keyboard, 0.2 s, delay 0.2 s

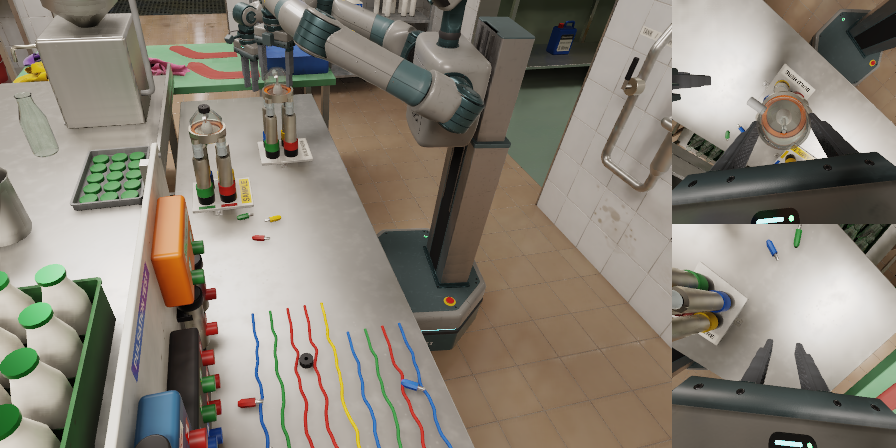R -302 710 1687, 0 100 0, -69 0 73, 41. L -179 601 1489, 0 100 0, 87 -1 -50, 91. Base. Camera 888, 2 64 77, 100 -4 0

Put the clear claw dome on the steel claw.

L> f4 s1 x5
